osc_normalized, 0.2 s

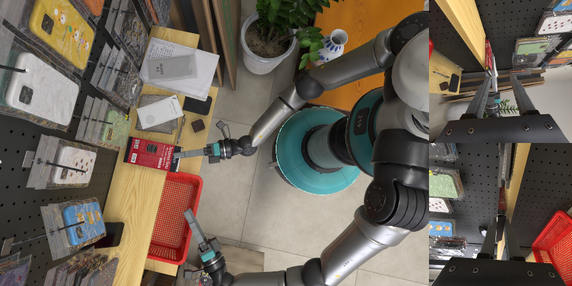R 533 164 11, 94 35 0, -1 0 -100, 15. L 453 329 68, 65 -76 -1, 1 0 100, 44. Camera 391 213 1002, 3 -12 -99, -98 -22 -1

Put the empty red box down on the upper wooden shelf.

[0.000, 0.000, 0.000, 0.000, 0.000, 0.000, 0.15, 0.000, 0.000, 0.000, 0.000, 0.000, 0.000, -0.10]
